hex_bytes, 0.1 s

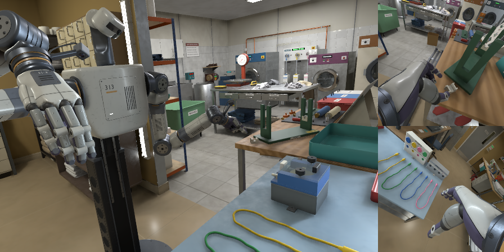R -217 120 381, 0 100 0, 74 0 -68, 96, tips 15 -12 123, 21 106 124, 4 106 125, -13 107 122, -28 104 102. L 279 371 1206, 73 67 -13, -17 -1 -98, 28, tips 15 -17 124, 15 -77 126, 6 -44 75, -10 -40 66, -22 -39 60. Base. Camera 444, -2 26 97, 100 8 0

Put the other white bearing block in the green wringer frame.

8008008008008008000008008008008008008008008008008008008008008008007FD81D8508877CC78AB6A800800800800800800800800800800800800800800800800800800
